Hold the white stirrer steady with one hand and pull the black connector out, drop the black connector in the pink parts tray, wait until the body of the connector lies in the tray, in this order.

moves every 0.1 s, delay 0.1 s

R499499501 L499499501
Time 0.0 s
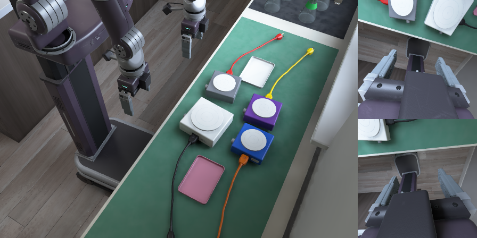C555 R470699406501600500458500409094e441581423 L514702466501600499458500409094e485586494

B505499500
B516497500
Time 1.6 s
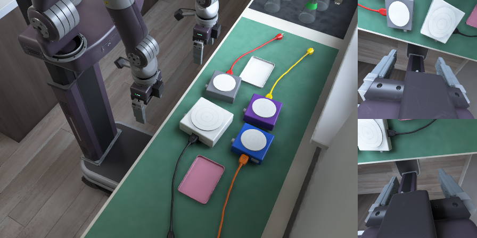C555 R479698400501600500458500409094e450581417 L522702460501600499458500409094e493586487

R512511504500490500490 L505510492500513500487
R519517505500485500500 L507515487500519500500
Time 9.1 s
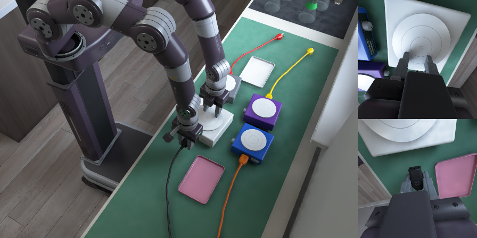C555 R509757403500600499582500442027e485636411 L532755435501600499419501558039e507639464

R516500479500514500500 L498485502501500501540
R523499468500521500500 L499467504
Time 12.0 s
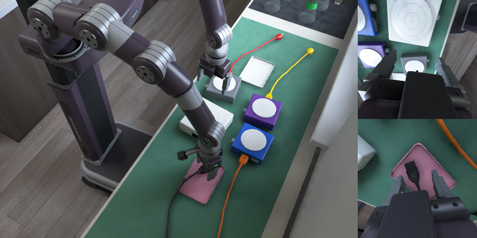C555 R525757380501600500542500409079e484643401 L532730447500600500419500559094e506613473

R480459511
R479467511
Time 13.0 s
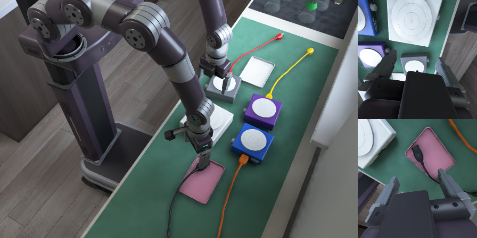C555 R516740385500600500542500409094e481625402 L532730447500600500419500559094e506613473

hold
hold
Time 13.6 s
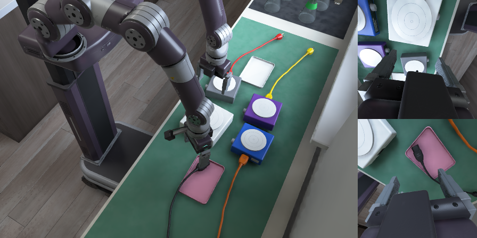C555 R516740385500600500542500409094e481625402 L532730447500600500419500559094e506613473

hold
hold
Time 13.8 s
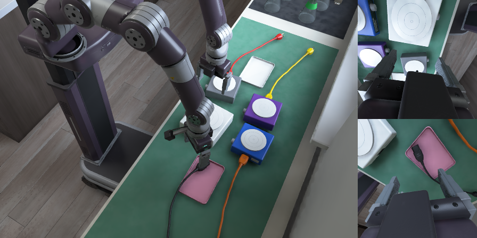C555 R516740385500600500542500409094e481625402 L532730447500600500419500559094e506613473

done
